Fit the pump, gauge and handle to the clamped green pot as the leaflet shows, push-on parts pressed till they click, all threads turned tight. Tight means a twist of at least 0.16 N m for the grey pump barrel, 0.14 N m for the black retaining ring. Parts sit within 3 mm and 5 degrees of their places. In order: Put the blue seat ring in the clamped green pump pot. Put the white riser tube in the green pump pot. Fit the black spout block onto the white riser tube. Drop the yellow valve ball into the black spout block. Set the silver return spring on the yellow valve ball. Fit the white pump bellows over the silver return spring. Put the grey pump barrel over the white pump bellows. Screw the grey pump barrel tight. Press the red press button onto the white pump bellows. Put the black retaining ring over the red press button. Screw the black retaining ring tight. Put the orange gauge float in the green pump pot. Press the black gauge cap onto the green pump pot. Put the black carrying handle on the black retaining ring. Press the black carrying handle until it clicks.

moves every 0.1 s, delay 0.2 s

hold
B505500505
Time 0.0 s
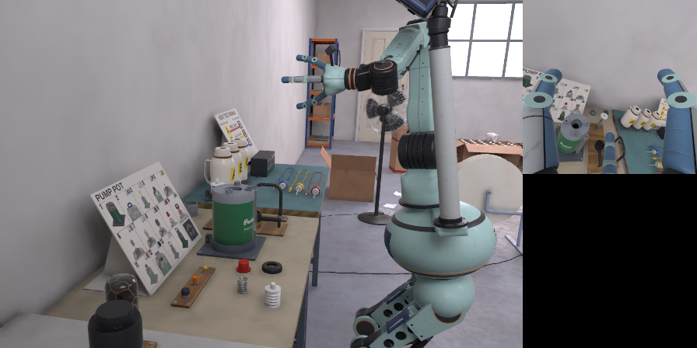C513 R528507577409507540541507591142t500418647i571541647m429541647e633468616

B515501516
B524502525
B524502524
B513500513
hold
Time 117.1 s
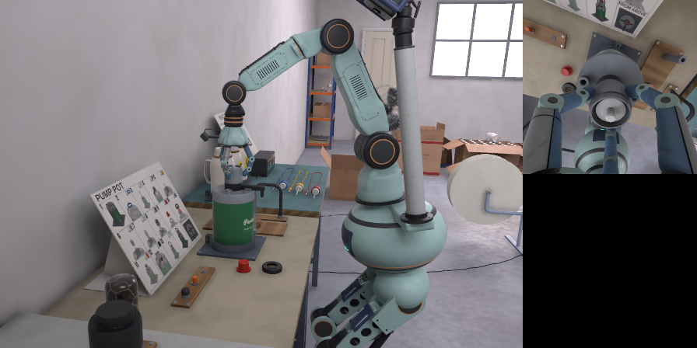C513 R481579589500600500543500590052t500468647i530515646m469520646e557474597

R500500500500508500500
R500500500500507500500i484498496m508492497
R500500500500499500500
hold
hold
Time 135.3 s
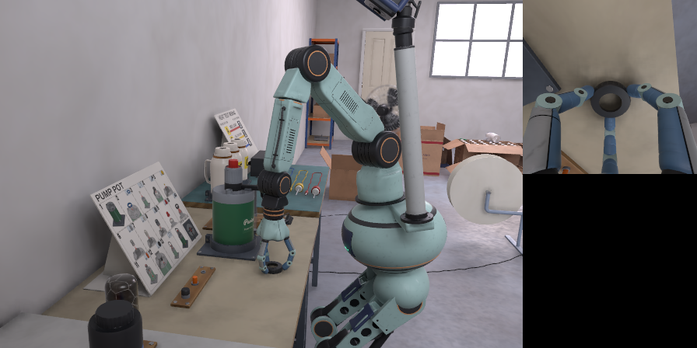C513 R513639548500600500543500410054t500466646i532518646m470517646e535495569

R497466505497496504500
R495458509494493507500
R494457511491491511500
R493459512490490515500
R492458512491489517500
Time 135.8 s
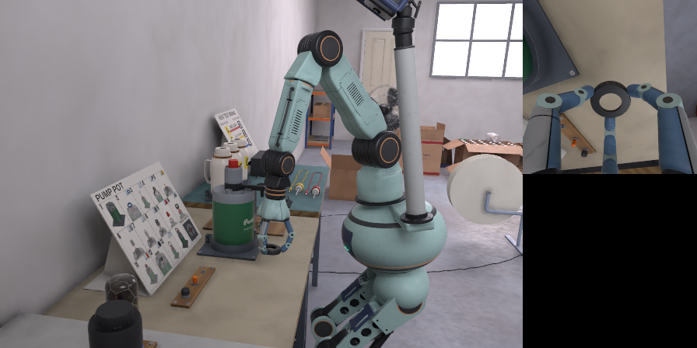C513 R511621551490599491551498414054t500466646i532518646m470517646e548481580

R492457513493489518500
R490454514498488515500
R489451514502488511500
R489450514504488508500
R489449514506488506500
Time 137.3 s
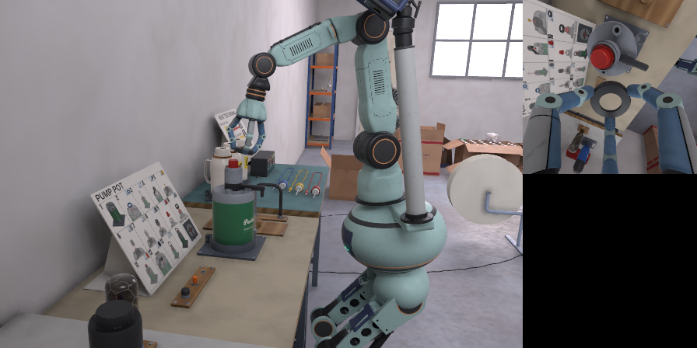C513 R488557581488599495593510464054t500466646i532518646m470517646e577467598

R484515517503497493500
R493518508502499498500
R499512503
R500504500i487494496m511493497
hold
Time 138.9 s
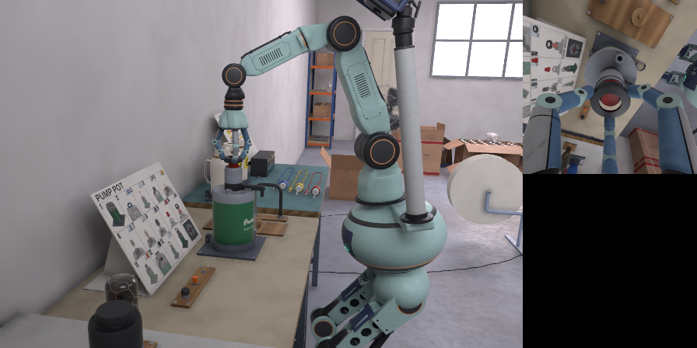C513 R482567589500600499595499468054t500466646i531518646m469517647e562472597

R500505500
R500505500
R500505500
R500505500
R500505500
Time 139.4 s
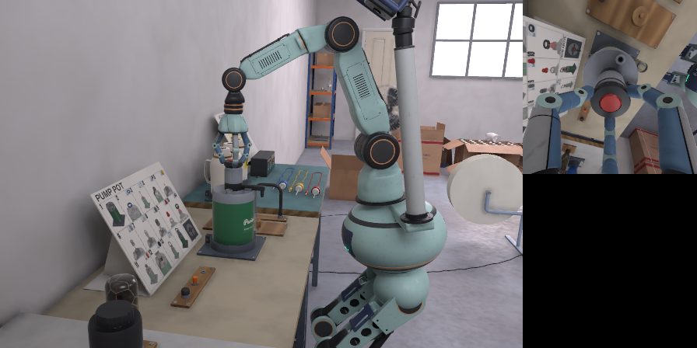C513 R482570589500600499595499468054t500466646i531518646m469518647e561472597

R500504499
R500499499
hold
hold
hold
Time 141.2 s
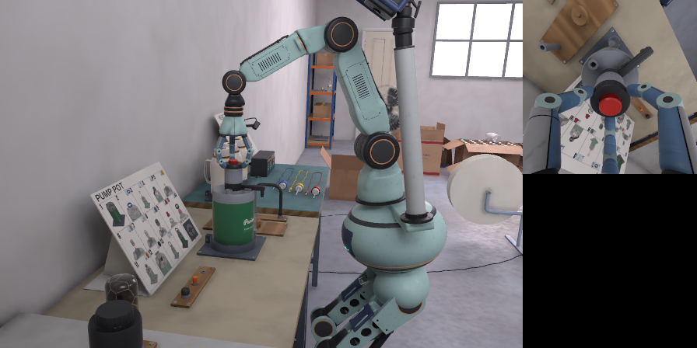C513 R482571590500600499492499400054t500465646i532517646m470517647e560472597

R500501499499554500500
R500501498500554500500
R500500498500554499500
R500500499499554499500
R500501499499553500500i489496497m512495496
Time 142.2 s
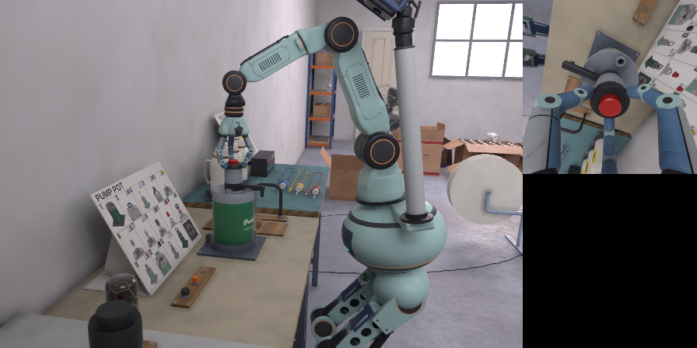C513 R482572590500600499412500547054t500465646i530518646m469517646e560472597

R499501499500553500500
R499500499499553500500
R499500499499554500500
R499500499500554500500
R499501499500553500500
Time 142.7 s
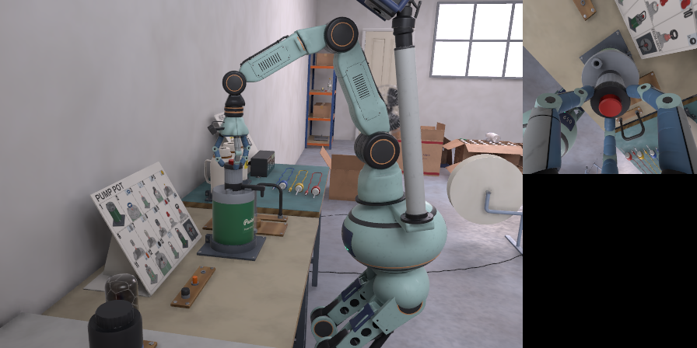C513 R482572589500600499491501600054t500466646i531517646m469518646e560472597

R499501499500553500500
R500500500500553500500
R500500500499553500500i487494497m512492497
R500501500499548500500t500506499i490496498m509494498
R500500500500530499500t500502499i496499499m503498499
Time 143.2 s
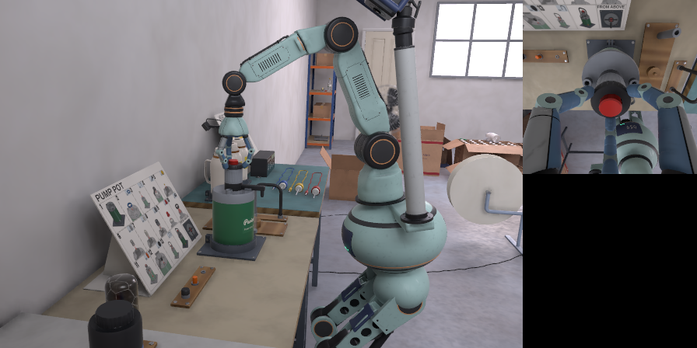C513 R482572589500600499579501561054t500466646i532518646m470518646e560472597

R500500499t500499500i501500500m499501500
Rt500497500i503502500m497502500
R500500500500500500500t500496500i504502500m496503500
hold
Rt500497500i501501500
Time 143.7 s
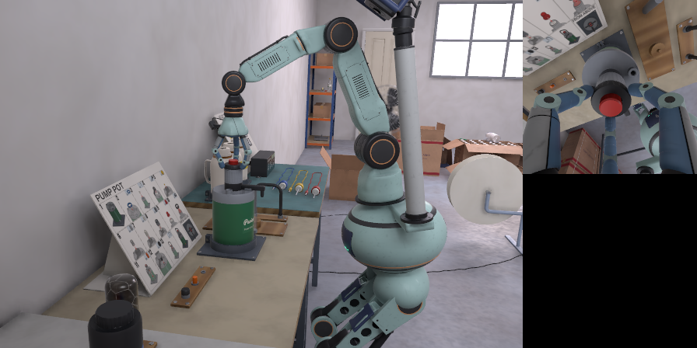C513 R482572589501600499592500538061t500463646i535519646m468520646e560473597

Rt500498500m498500500
R500500500500496500500t500498500
R500500500500477501500
R500500500500457501500
R500500500500448500500
R500500500500447500500
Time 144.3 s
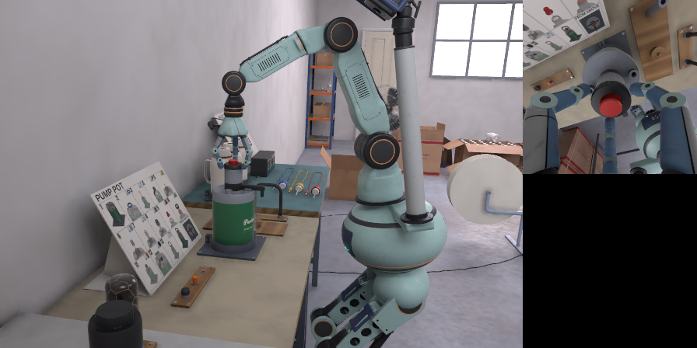C513 R482572589500600499581500559066t500459646i536520646m465521646e560472597

R500500500500446500500
R500500500500447501500
R500500500500446501500
R500500500500446500500
R500500500500447500500
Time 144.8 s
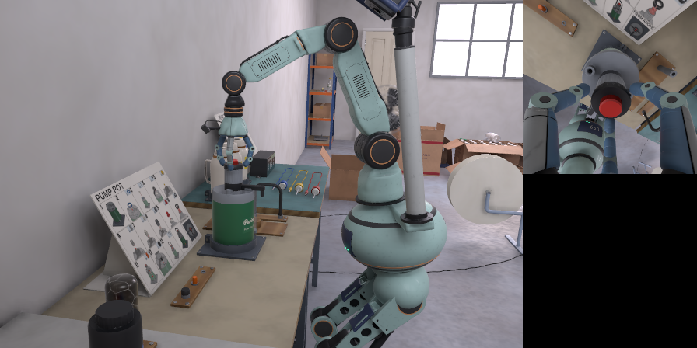C513 R482572589500600499492501600066t500459646i536520646m465521646e560472597

R500500500500446500500
R500500500500446500500
R500500500500446500500
R500500500500447501500
R500500500500447501500
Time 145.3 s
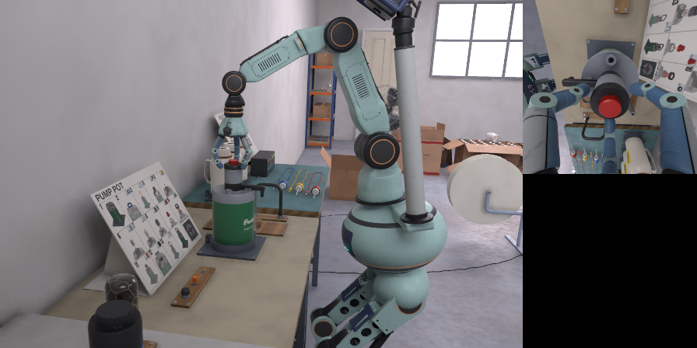C513 R482572589501600499411501546066t500459646i536520646m465521646e560473597

R500500500500445500500
R500500500500445500500
R500500500500446500500
R500500500500447500500
R500500500500445501500
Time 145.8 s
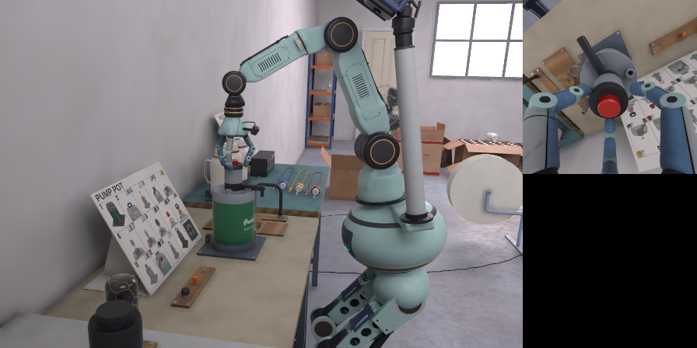C513 R482572589500600499414500448066t500459646i536520646m465521646e560472597

R500500500500447501500
R500500500501446501500
R500500500501446500500
R500500500500446500500
R500500500500446500500
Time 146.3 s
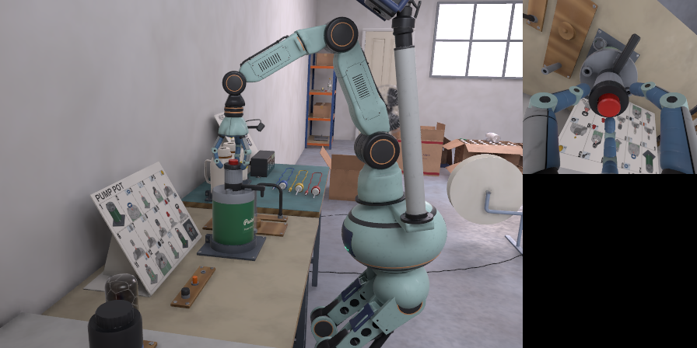C513 R482572589500600499500499400066t500459646i536520646m465521646e560472597

R500500500500447501500
R500500500500446501500
R500500500500446500500
R500500500500450500500
R500500500500468501500
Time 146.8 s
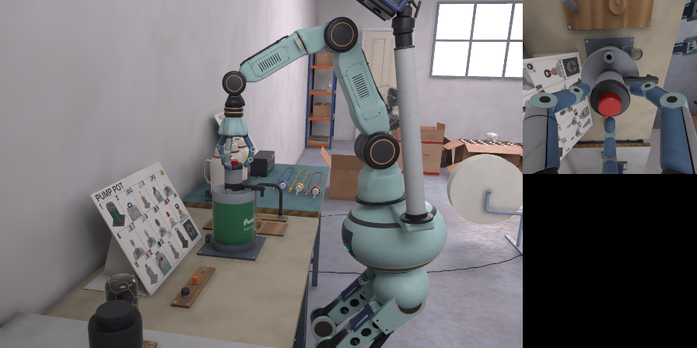C513 R482572589500600499585499447066t500459646i536520646m465521646e560473597

R500500500500489501500
hold
Rt500504500i496498500m504498500
hold
Rt500504500i496498500m504498500
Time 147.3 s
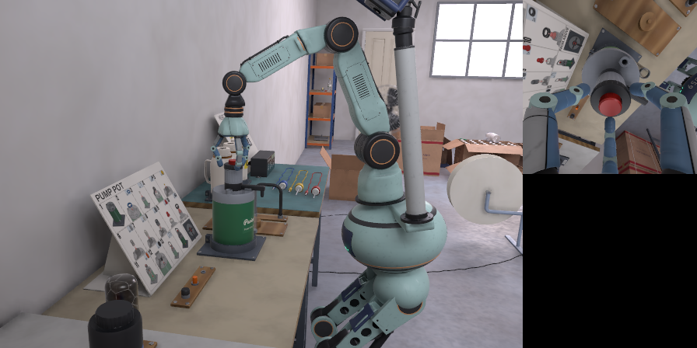C513 R482572589500600499599500483066t500459646i536520646m465521646e560472597

Rt500504500i500501500m504497500
Rt500504500i500501500m504497500
Rt500499500m504498500
Rt500501500i497498500m502499500
Rt500505499i492495498m506496498
Rt500510498i488493497m511493496
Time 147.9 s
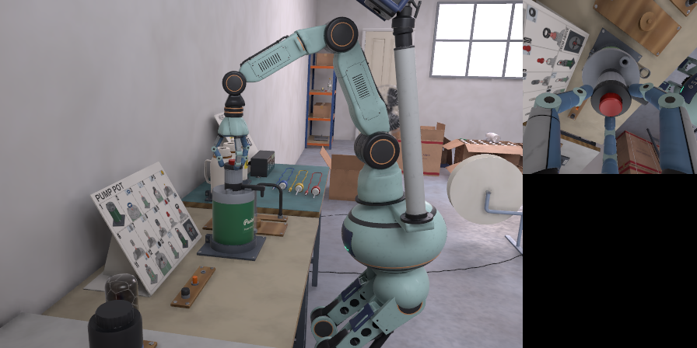C513 R482572589500600499599500483055t500464647i533519646m471517646e560472597

Ri488493497m512493496
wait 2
R500500500500523499500
R500500500500545499500
R500500500500554499500
R500500500500555500500
R501500500500554500500
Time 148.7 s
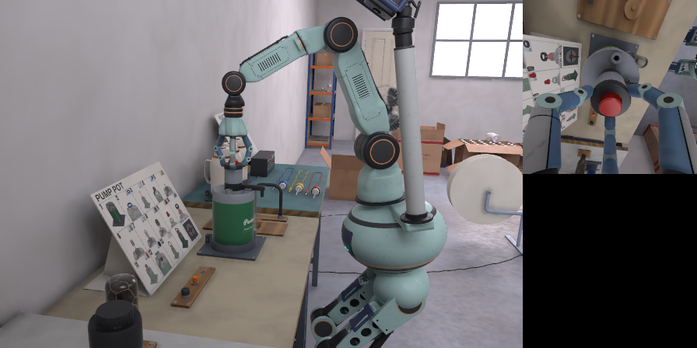C513 R482572589500600499576499435054t500465647i532518646m472517646e560473597

R501500500500553499500
R501501500500554499500
R501500499500553500500
R501500499499554500500
R501501499499555499500
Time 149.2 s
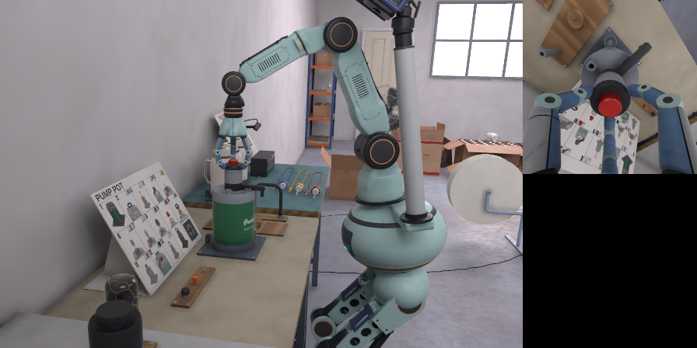C513 R481572589500600500485500401054t500464647i531518646m471516646e560473597

R501500499499555499500
R501500498500554500500
R501501498500554500500
R501500498499553500500
R500500498499554500500t500511497i492494497m512496497
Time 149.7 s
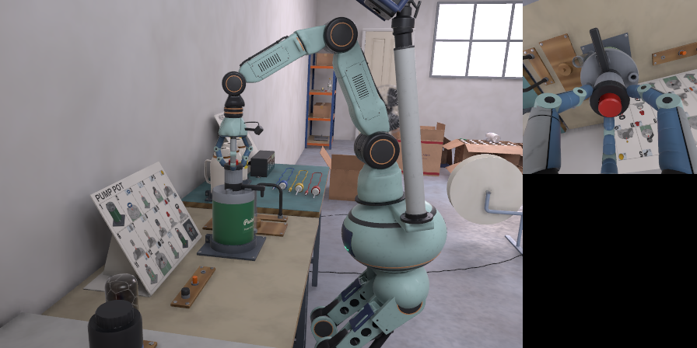C513 R482572590500600500407500462054t500464647i530518646m470516646e560473597

R500501498499555500500
R500500498499554500500
R500500498499554500500
R499500498500553500500
R499500498500553500500
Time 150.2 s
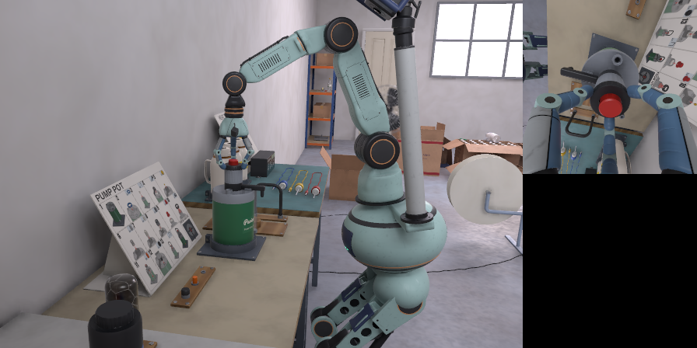C513 R482572590500600499420501560054t500465646i531519646m470517647e560472597

R499500498499554500500t500509497i491493497m513494496
R498500498499554500500
R498500499500554500500
R498500499500554500500
R498500499500554500500
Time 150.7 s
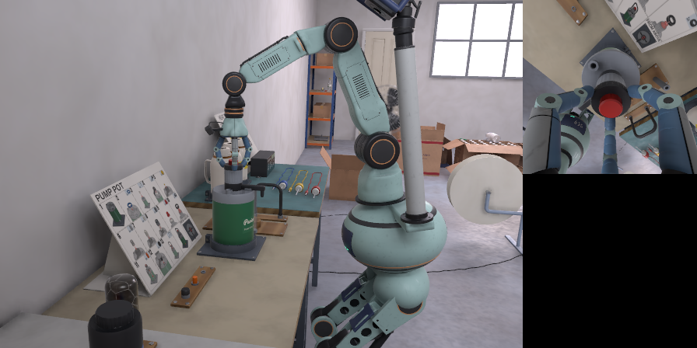C513 R482573589501600499509501600054t500466646i531519646m471518647e560473597

R499500499500554500500
R499500500500553500500
R499500500500550500500t500506499i492494498m509494498
R499500500500530500500t500502499i497498499m503498499
R499500500500511501500t500499500i500501500m499501500
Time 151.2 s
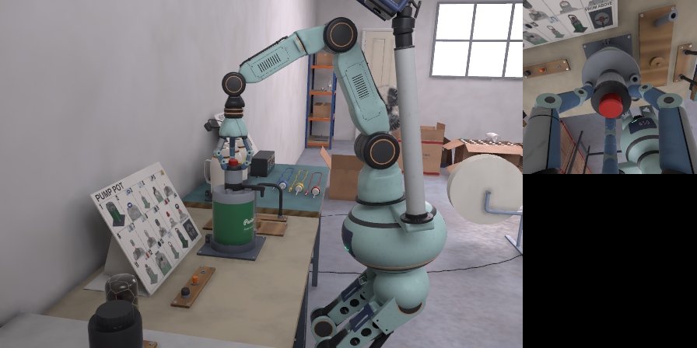C513 R482573589501600499589500547054t500466646i532519646m471518646e560473597

Rt500497500i502502500m497502500
Rt500495500i504502500m496502500
Rt500496500
Ri501500500m496501500
Rt500499500
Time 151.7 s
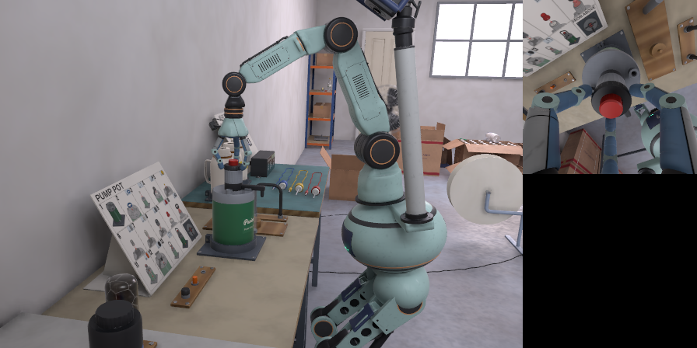C513 R482573589500600499593500538064t500460646i536521646m467520647e560473597

R500500500500496500500t500499500
R500500500500478500500
R500500500500458500500
R500500500500449500500
R500500500500448500500
R500500500500449500500
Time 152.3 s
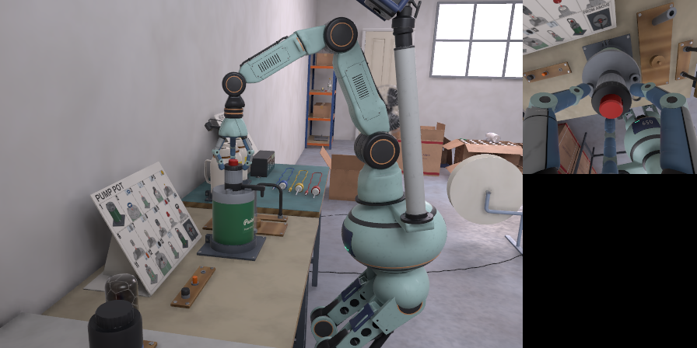C513 R482573589500600499568501573066t500459646i536521646m465521647e560473597

R500500500500447501500t500499500
R500500500500447501500
R500500500500447500500
R500500500500447500500
R500500500500451500500
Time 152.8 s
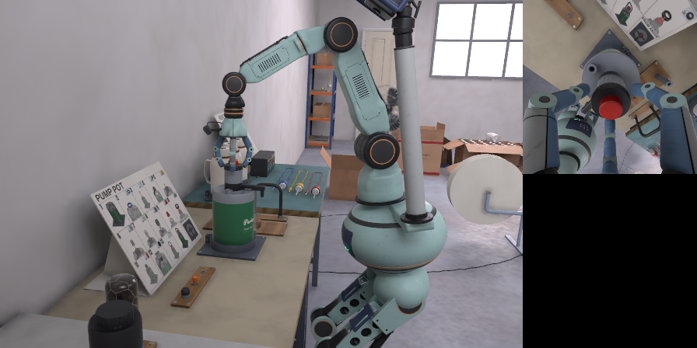C513 R482573589500600499477501597066t500459646i536521646m465521647e560473597

R500500501500471500500
R500500500500490500500
R500500500
R500500500500500500500t500504500i496497500m504497500
hold
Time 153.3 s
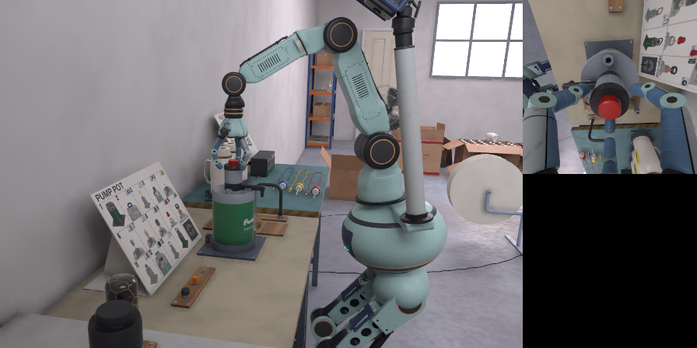C513 R482573589500600499428501570066t500459646i536521646m465521647e560473597

Rt500504500i496497500m504497500
Rt500504500i496498500m500501500
Rt500504500i496498500m500501500
Rt500501501i496498500
Rt500502500i496498499m506496499
Rt500505498i492495497m511493497
